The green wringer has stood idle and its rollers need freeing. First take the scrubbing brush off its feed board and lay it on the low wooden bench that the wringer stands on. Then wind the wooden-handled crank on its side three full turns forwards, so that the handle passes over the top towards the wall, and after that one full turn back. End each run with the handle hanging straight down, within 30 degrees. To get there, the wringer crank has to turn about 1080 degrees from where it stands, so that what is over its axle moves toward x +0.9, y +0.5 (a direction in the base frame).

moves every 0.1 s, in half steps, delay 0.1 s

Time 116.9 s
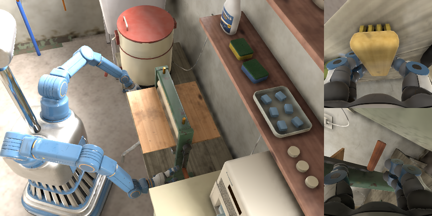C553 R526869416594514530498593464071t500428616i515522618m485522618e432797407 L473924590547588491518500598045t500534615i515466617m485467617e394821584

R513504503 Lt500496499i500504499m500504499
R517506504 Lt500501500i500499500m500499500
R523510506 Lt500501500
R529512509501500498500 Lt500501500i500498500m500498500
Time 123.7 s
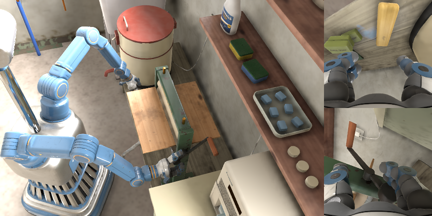C553 R528839419595493529517593469066t500428616i511512612m485522617e430783407 L471894584547588498505500600073t500549616i515453618m484453617e408779578

R454594490498498493500e506576468
R467590493498498493500e503586469
R484584500498498493500e499590476 Le499502502
R508572506497498495500
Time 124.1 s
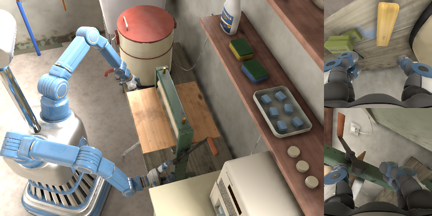C553 R520859417595488530522592467066t500428616i511512612m485522617e431800401 L471894584547588498505500600073t500549616i515453618m484453617e408779578

R531560513498500496500
R547544519e491582514
R556522521498502499500e490572515
R552498515
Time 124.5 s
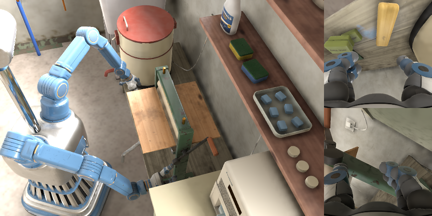C553 R526871420594486531524591466066t500428616i511512612m485522617e430815403 L471894584547588498505500600073t500549616i515453618m484453617e408779579

R538478514
R515464507
R490456497500500503500
R465446489
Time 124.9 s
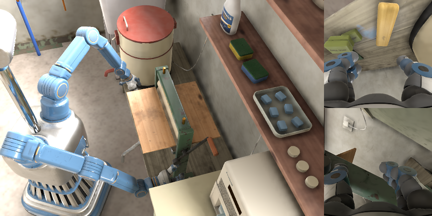C553 R534868422594486530525591465066t500428616i511512612m485522617e430818405 L471894584547588498505500600073t500549616i515453618m484453617e408779579

R449418483502498501500e504378464
R452396483502498504500e496366471
R469388490502500507500
R493398499501500508500
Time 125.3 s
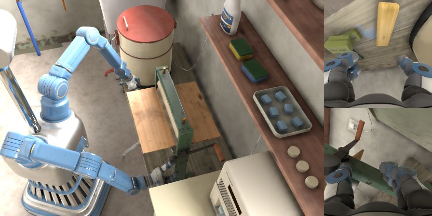C553 R523852420595491531521591465058t500436619i511512612m485522617e429789398 L471894584547588498505500600073t500549616i515453618m484453617e408779579

R516404506501500508500
R538416511499502510500
R557432516500502513500
R561454520500502513500
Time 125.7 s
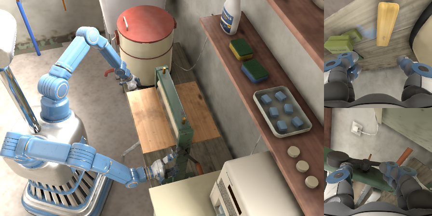C553 R526836421595498530514592463057t500437619i511512612m485522617e427776399 L471894584547588498505500600073t500549616i515453618m484453617e408779579

R554478519499504510500
R538490514499502507500
R520492507
R509494505
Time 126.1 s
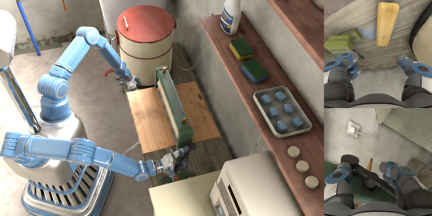C553 R537831424595505529507592462060t500434618i511512612m485522617e428776403 L471894584547588498505500600073t500549616i515453618m484453617e408779579

hold
hold
R491506498500502506500
R474522491
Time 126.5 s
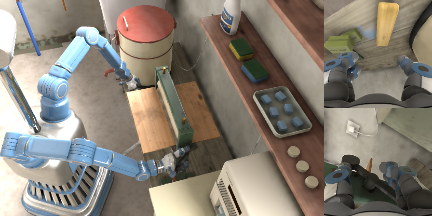C553 R537831424595505530507592462060t500434618i511512612m485522617e428776403 L471894584547588498505500600073t500549616i515453618m484453617e408779579

R449550480501500508500
R432566469501500508500e494496479
R426572470
R429578472500498503500
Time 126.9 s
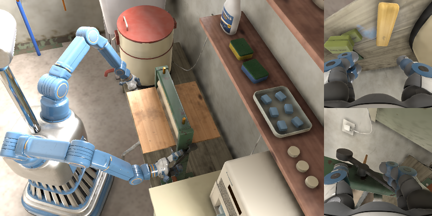C553 R528839420595509529503593462065t500429616i511512612m485522617e427775400 L471894584547588498505500600073t500549616i515453618m484453617e408779579

R444588474502498504500
R464590478
R489590488502498501500
R514582496503498500500
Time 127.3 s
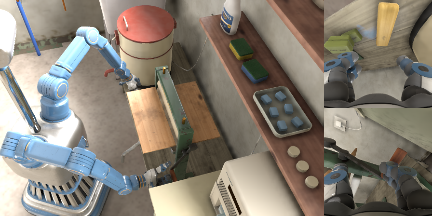C553 R515860414595511530501593463066t500428616i511512612m485522617e428788394 L471894584547588498505500600073t500549616i515453618m484453617e408779579

R537562502
R550540508503500500500
R555510512
R548488511500500500500
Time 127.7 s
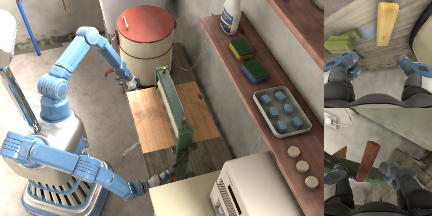C553 R524872415595510531502594465066t500428616i511512612m485522617e430803397 L471894584547588498505500600073t500549616i515453618m484453617e408779578

R528470508
R504462501e503464505
R472454492
R443452486
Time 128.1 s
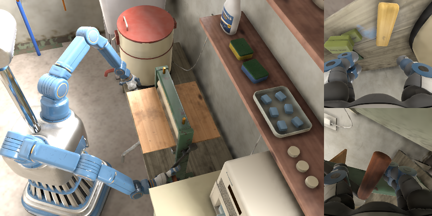C553 R529867416595510531502594465066t500428616i511512612m485522617e430800399 L471894584547588498505500600073t500549616i515453618m484453617e408779579

R426440482498500499500
R422426481
R429414485497500500500
R441408490497500500500
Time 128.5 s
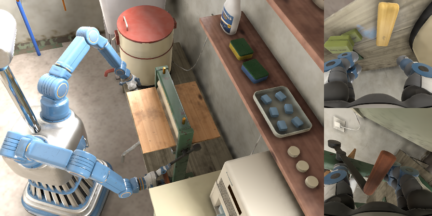C553 R512853412595510530501593464068t500428616i511517615m485522617e424775391 L471894584547588498505500600073t500549616i515453618m484453617e408779579

R457400495
R470396498497498500500e452406504
R486392504
R501392508497500500500
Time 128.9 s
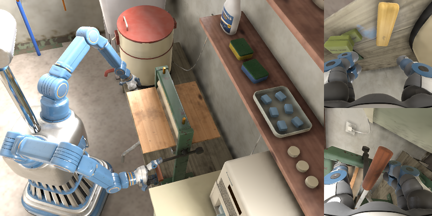C553 R504834410595511530501593463068t500428616i512517615m485522617e417760391 L471894584547588498505500600073t500549616i515453618m484453617e408779579

R517392514496500499500
R533396520497498500500
R548402524
R562410529498498499500
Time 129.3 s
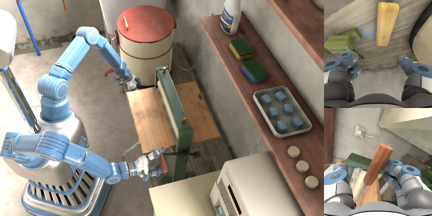C553 R508813412595513530500592461069t500428616i513519616m485522617e407746393 L471894584547588498505500600073t500549616i515453618m484453617e408779579

R575422532497498497500
R584434537
R592450540
R597460543500498497500
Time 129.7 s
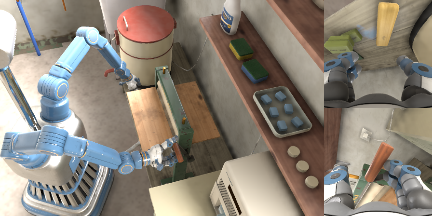C553 R523797417594513531501592460070t500428616i514520616m485522617e409745397 L471894584547588498505500600073t500549616i515453618m484453617e408779579

R602466544498498496500
R603468542500498494500
R594476540501500493500
R581484534501500490500
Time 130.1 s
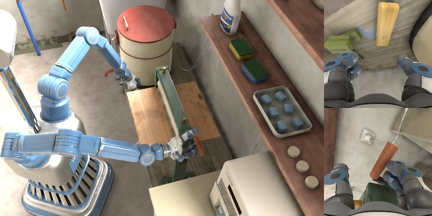C553 R545792424594513531500591459074t500428616i510529619m485522617e420759403 L471894584547588498505499600073t500549616i515453618m484453617e408779578

R556492526502500488500m500498500
R533500520503498487500m501492499
R505518512502498486500m504492499e512530505
R482542506503498484500m505492499e500506487
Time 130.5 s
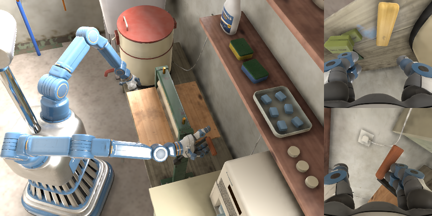C553 R556796427595512530501591460079t500428616i505535620m483525618e428775408 L471894584547588498505499600073t500549616i515453618m484453617e408779578

R461568493502498486500i502480493m502495499
R447590479501500490500i500491496m499500500
R442590475502500491500m498502500
R440586478501498493500
